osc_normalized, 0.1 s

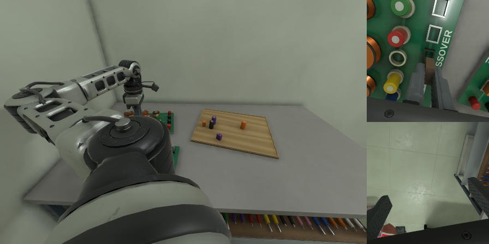R 353 -196 374, 0 0 -100, 0 100 0, 110. L 49 660 75, 0 0 -100, -26 -97 0, 11. Base. Head 72 33. Camera 68 85 409, 26 79 -55, 95 -31 0

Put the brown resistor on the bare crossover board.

[0.000, 0.000, 0.000, 0.000, 0.000, 0.000, -1.00, -0.001, 0.001, -0.064, 0.000, 0.000, 0.000, 1.00, 0.000, 0.000, 0.000, 0.000, 0.000]
